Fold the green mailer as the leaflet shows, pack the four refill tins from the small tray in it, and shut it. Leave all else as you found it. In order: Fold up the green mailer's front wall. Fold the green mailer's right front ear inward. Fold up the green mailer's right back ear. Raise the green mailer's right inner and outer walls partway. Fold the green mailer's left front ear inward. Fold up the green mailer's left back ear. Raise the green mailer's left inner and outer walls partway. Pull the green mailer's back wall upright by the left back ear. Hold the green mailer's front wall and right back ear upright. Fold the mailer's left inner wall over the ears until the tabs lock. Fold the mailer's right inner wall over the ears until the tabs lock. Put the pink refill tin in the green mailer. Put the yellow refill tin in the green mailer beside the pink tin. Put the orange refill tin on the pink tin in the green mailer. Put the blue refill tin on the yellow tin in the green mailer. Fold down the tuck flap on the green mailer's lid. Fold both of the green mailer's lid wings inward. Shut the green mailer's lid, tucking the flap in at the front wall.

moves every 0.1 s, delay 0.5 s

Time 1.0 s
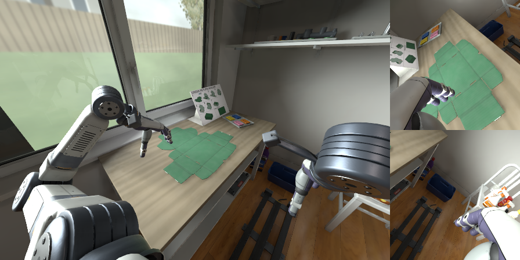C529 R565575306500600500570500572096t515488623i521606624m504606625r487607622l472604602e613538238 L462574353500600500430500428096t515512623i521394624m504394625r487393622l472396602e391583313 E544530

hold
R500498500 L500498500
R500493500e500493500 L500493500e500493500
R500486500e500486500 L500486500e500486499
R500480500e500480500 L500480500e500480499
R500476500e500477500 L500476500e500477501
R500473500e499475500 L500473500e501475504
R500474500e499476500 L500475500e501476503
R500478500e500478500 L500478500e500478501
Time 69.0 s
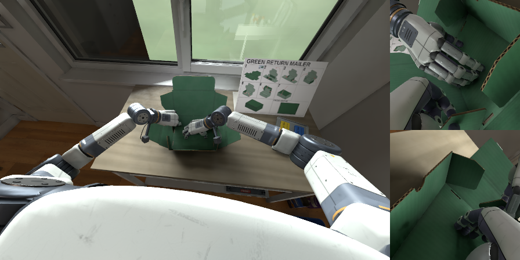C556 R499655344499599512400499500090t515494624i521599624m504599625r487599621l472598606e589595296 L468645358501588547400501501000t516462605i519448608m506455563r490457556l478458551e387605282 E510557

Rm499500500 L499503503
Rt501507500i500502499m501497499
R499504499500500501500t500505500i500504499
R499505500t500503500 L500505500
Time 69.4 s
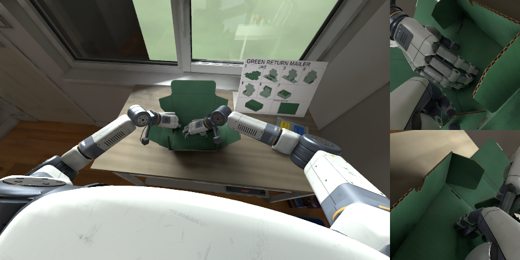C556 R499654344499599512400499500089t515495625i521599625m504599625r487599621l472598606e589595296 L468646356500589546400500500000t517462605i519448608m506455563r490457556l478458551e386605280 E510557

R499513498t500502501 L500509495
R500523496499500501500t499502500 L499514490498500500500
R503525496t499502500 L499514491
R505525498 L500510497498500501500
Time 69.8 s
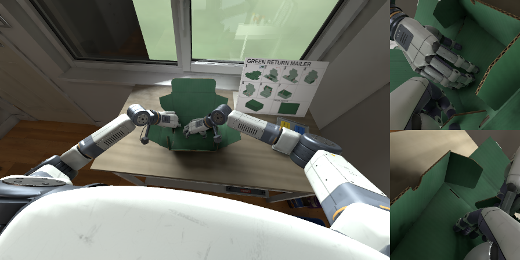C556 R499654344500599512400500500080t518502626i521596626m504599626r487599621l472598606e589594296 L468645356500589546400500500000t517462605i519448608m506455563r490457556l478458551e386605280 E510557

Rt502504501
Ri502501500
R506524499498500500500t502504501 L500506501498500500500
R506515499498503501500t502503501 L501508500
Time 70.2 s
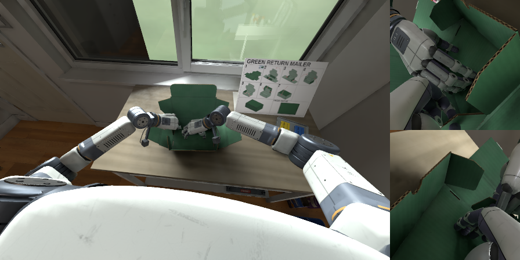C556 R498655344499599512400499501086t515497625i520598625m504599625r487599621l472598606e589595297 L468648354501589546400500500000t517462606i519448608m506455563r490457556l478458551e386605279 E510557

R508502499497507501500t503500501i503504500m500503500r500503500l500503498 L501510499
R510483499497511502500t504487496i503517494m500514497r500515496l500513492 L501512498
R511461498498516503500t504479491i502518492m500520492r500514495l500514491 L500514498
R512453496499521503500t500483492i499512493m500514494r500512495 L500514498
R513460494499525503500t498493497i498501499m500502499r500504498
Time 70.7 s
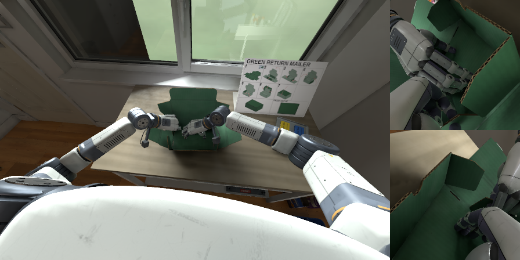C556 R498654344499599512400499501086t514497625i520598625m504599625r487599621l472598606e589595296 L468648354500589546400500501000t517462606i519448608m506455563r490457556l478458551e386605279 E510557

R513474493500528503500t498494497i498503497m500502498r500506496l499506494 Lt503483490
R512485492501529503500t499495497
R511493491501529503500
R510497491500529503500
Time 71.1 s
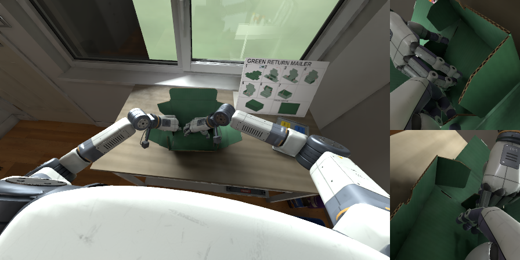C556 R501646342500600509401498517096t517486621i523613620m504613622r487612618l472608600e594593293 L468649353500589545400500500000t517463605i519449607m506455563r490457556l478458551e386605277 E510557

R509500492501529502500
R509501492501530502500e493519487
R509501491501530502500
R509502491501529502500
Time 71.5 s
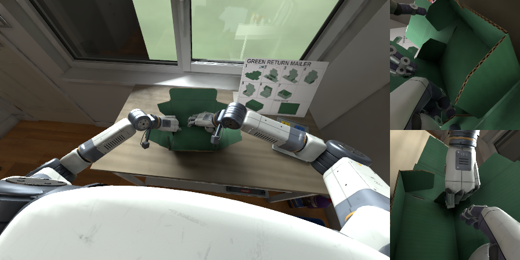C556 R506634339499600509413495549096t515476617i521617617m504618618r487618614l472613596e602593287 L469649353500589545400500500000t517463605i519449607m506455562r490457556l478458551e386605277 E510557

R509503492501529502500
R509503492501529502500
R508505492501529502500 Li504516489
R508509493501528501500e479518493
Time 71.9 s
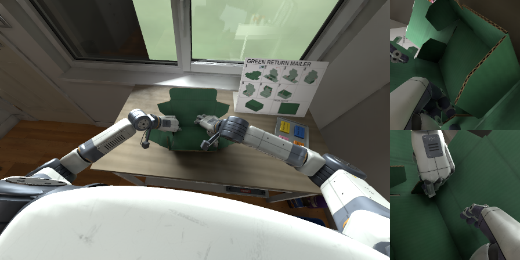C556 R511633335499599512446490584096t515474615i521619615m504620617r487620613l472614595e602601280 L468649353500589545400500500000t517463605i519449607m506455562r490457556l478458551e386606277 E510557

R506517501501521501500e484512495
R504525511500512500500
R503521520499505499500
R501512524
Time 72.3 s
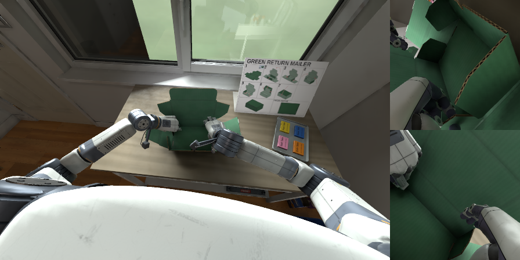C556 R515633331500599514486486598096t515474615i521619615m504620617r487620613l472614595e596610275 L468650353500589545400500500000t517463605i519449607m506455562r490457556l478458551e386606277 E510557

R500508519500500500500
R500510511
R500512504
R500515501
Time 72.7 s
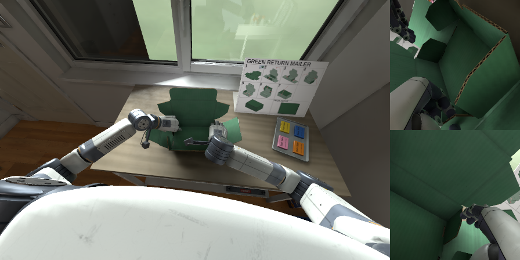C556 R518639331502599515518485597096t515474615i521619615m504620617r487620613l472614595e589616272 L469650353500589545400500500000t517463605i519449607m506455562r490457556l478458551e386606278 E510557

R501518500l500503497
R501521499
Rt501502501m501500501r500496503l500499501
R502517501t501506503i500498501m501496502
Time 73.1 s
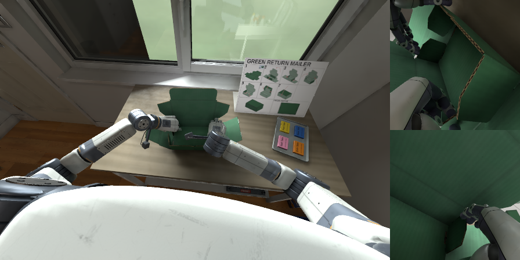C556 R519642338503599515519485597096t515474614i521619615m504620617r487620613l472614595e588616274 L469650353500589545400500500000t517463605i519449607m506455562r490457556l478458551e386606277 E510557

hold
hold
Rt500503502
Lt503485491i503514491
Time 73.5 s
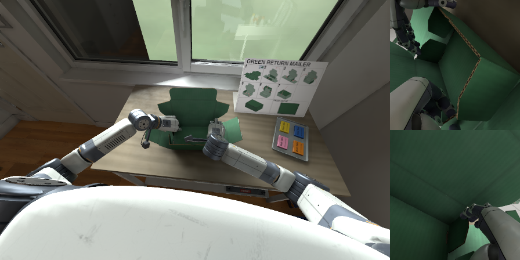C556 R518644339503598519519481596096t515474614i521619615m503624613r487620613l472614595e588617273 L469650353500589546400500500000t516463605i519449607m506455562r490457556l478458551e386606278 E510557

L500503500t501493497i501506497
L500496501t500501500i500499500
L500494502t500503500i500497500
Lt500501500i500500499
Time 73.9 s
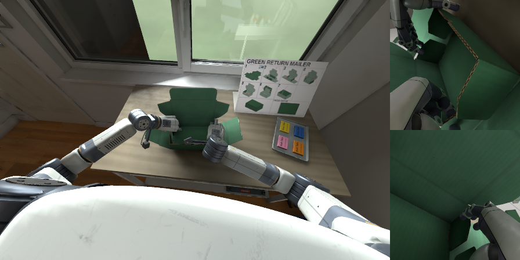C556 R518646338503598520519479596096t515477616i521618616m503628610r487616616l472613596e588617272 L469650353500589546400500500000t516463605i519449607m506455562r490457556l478458551e386606278 E510557

L499491499498501499500t500501500i500499500
L497480497496501498500t500506500i499492500m500500501r500501501l500500501
L489469495493501496500t499517501i497481500m500502504r500502504l501502503
L480463493491501495500t498517509i496472509m500501506l501503504
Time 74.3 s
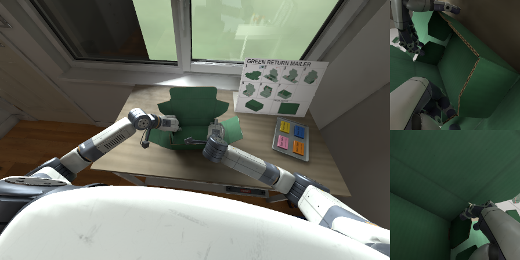C556 R518646338503598520519480596096t514479617i521618616m504632608r487616616l472613596e588617271 L469648353500590544400500500000t516464606i519448608m506455563r490457556l478458551e386605278 E510557

L466465492490502494500t497518511i497480509m500500506r500501506l500501504
L454470492489502494500t498512508i499488506m500500506l500500503e469462485
Re501498503 L446474492488502494500i500495502m500501505r500501504l500500503e471460480
L445478493488502494500r500500502
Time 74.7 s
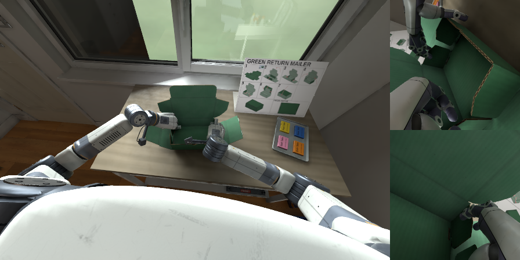C556 R518646338503598520519480596096t515479618i521618616m504633608r487616616l472613596e588617271 L468642351502591541400502502006t516469606i519442607m506455563r490458557l478458552e384603279 E510557

L445490495488502493500t501501500m500500502r500500502l500500502
L444505497487502493500t502500499r500500502l501500501
L449521500488502494500l501500501
L457532503489501495500
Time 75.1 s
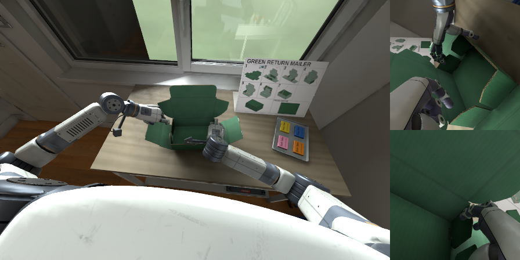C556 R518646338503598520519480596096t515479618i521618616m504633607r487616616l472613596e588617271 L452627346511595528401511503038t513490617i515417617m506456571r490459563l478460557e373589276 E510557

L468533503491501496500
L477526502494501497500
L486516501496501499500
hold
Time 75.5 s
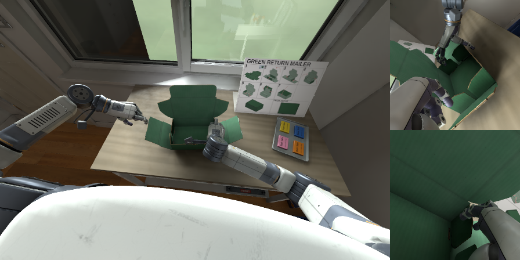C556 R518646338503598520519480596096t515479618i521618616m504633608r487616616l472613596e588616272 L429625343521597511402521503041t515491616i515415617m506457574r490460566l479461559e365576269 E510557

hold
L501502502
hold
hold
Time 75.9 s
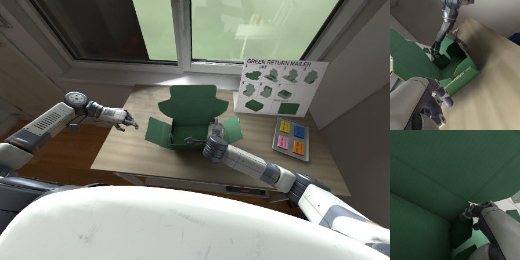C556 R518646338503598520519480596096t515479618i521618616m504633607r487616616l472613596e588616272 L417636343528596500404528502041t515491616i515415617m506456574r490460566l479461559e368583269 E510557

Lt500501502i500498502m500500502
Lt501506505i501492506m499497518r500501508l500500502
Lt500513507i504485507m498478541r499493535l501501521
Lt497517505i505484504m498456544r495462553l498483543
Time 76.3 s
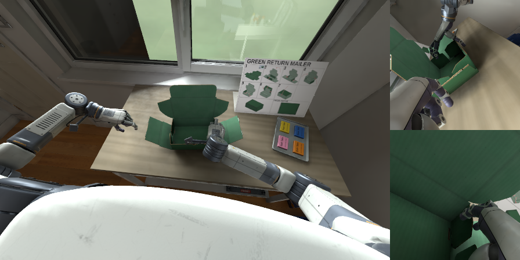C556 R518646338503598520519480596096t515479618i521618616m504634607r487616616l472613596e588616272 L417636343527596499404527502041t515491616i515415617m506456574r490460566l479461559e368583270 E510557

Lt500513502i505492502m499448529r498438542l493448542
Lt502506500i503496500m500461509r499444517l492442521
Lt501502499m500479500r501475501l495457498
Lm500491499r500489498l500483494
Ll500492496
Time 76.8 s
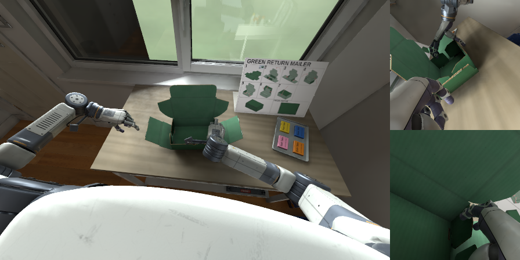C556 R518646338504598520519480596096t515479618i521618616m504633607r487616616l472613596e588616272 L417636343527596499404527502055t516499621i516405624m505452597r489462581l480462566e368584270 E510557

Lt500501500l500496498
hold
Lt500492502i500504501m500505500r500505500l500504502
L505506500500498498500t500483502i500512501m500512500r500512500l501509505
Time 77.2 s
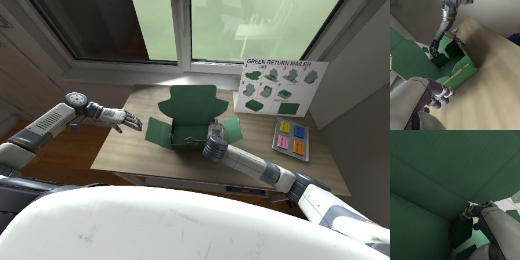C556 R518646338503598520519480596096t515479618i521618616m504633607r487616616l472613596e588616272 L417636343527596499404527502096t516511623i521395625m504397626r488398623l471403606e368584270 E510557

L510512498500497496500t500485501m500512500r500511500l501510505
L513516497500497495500t500490500i500507499m500512500r500511500l500511504
L514515498500497495500t500498499i500507499m500510500r500511500l500505502
L517513498499498492500t500496500i500502500m500505500r500504500l500504501
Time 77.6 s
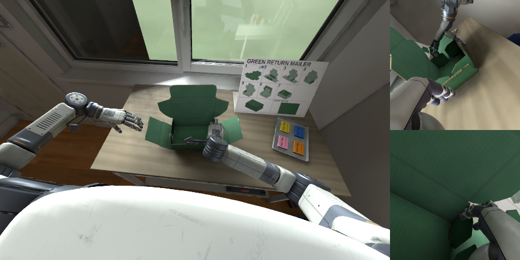C556 R518646338504598520519480596096t515479618i521618616m504633607r487616616l472613596e588616272 L417636343527596499404527502096t515512623i521396625m504394625r487393622l472396602e368584270 E510557

L521510500500499489500i500503500m500504500r500504500
L523501502500500487500t500494500m500501500
L525491502500500485500t500499500m500501500e510515500
L528486502500500484500t500495500i500502500m500502500e510515500
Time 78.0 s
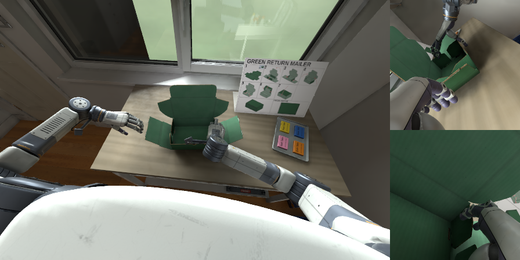C556 R518646338503598520519480596096t515479618i521618616m504634607r487616616l472613596e588616272 L420640342532595501405532499072t515495625i521409626m504408625r487407622l473409608e369587268 E510557

L531485502500500484500t500501500m500501500e512518499
L535486502500500485500e515519500
L538488502500500487500m500499500e516518501
L541492502500500489500e517519502
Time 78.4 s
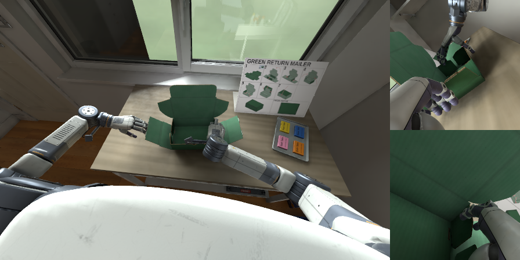C556 R518646338504598520519480596096t515479618i521618616m504634607r487616616l472613596e588616272 L429643341545589501411545498062t515491625i521413626m504414625r487414622l473413609e374595267 E510557

L542496503500500491500e519520504
L539503503500500493500e520519504
L536509503500500494500t500497500i500503500m500502500r500503500l500503500e520518504
L528514502t500494500i500502500
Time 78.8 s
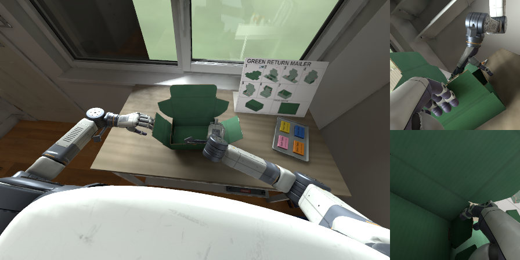C556 R519646338504598520519480596096t515479618i521618616m504634607r487616616l472613596e588616272 L442636342564577502423564498060t515490625i521415626m504416625r487415622l473413609e379601266 E510557

L520516502500499501500t500484498i500506499m500505499
L511511502t499500500i500499500m500501500
L504506502t500505500
hold
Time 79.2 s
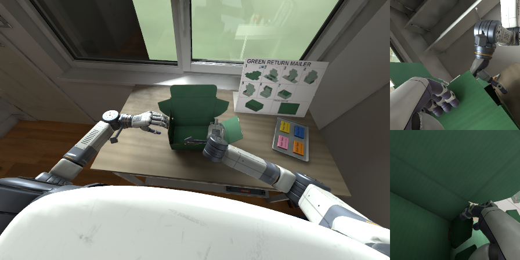C556 R518646338504598520519480596096t515479618i521618616m504634607r487616616l472613596e588616272 L460634342574567502433574498060t515491625i521416626m504415625r487415622l473413609e386609268 E510557

Lt500503500m499499501
L501502502500500501500t500498500i500503500m499503501r500504500l500503500
L503505502499500508500t500493500m500501501
L506508501499500517500t501485498i500507499m500504499r500505500l500505500
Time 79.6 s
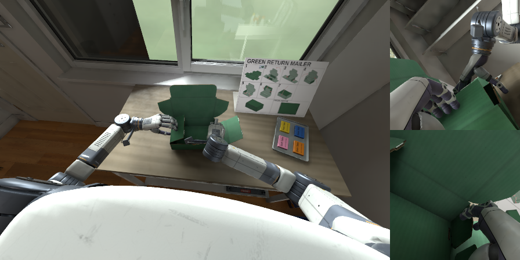C556 R518646338504598520519480596096t515479618i521618616m504634607r487616616l472613596e588616272 L469638342575566502434575498046t515481624i521421625m504419624r487417622l473416609e392614269 E510557

L506508501499499519500t502476495i499512498m500507498
L505505502499499518500t501483497i499510499r500504500l500504500
L505504501499500517500t500492499i500507499m500505500r500505500l500505500
L506503502499501517500t499501501i500502500m500501501
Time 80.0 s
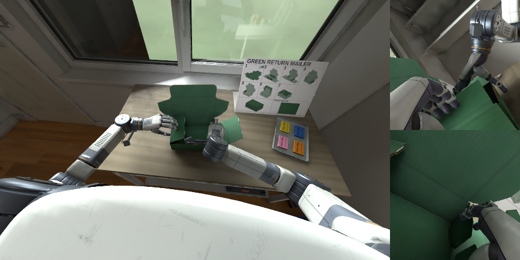C556 R519646338504598520519480596096t515479618i521618616m504634607r487616616l472613596e588616272 L469639342575566502434575498055t515488624i521418626m504418625r487418622l473416609e392614269 E510557

L507505501499501520500m500499501
L506509501499500524500i500499500
L504512502500499524500
L503513502499500522500
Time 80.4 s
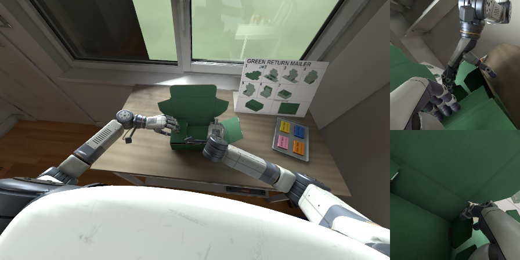C556 R519646338504598520519480596096t515479618i521618616m504634607r487616616l472613596e589616272 L470642342557582502418557497034t516474623i521426625m504424624r487424622l472422610e387608273 E510557

L502513501499500518500t500496499i500504500m500503500r500501500l500503500
L502513501499500515500
L501512502500500512500
L500510502500500508500t501497500i500503500m500502500r500502500l500502500
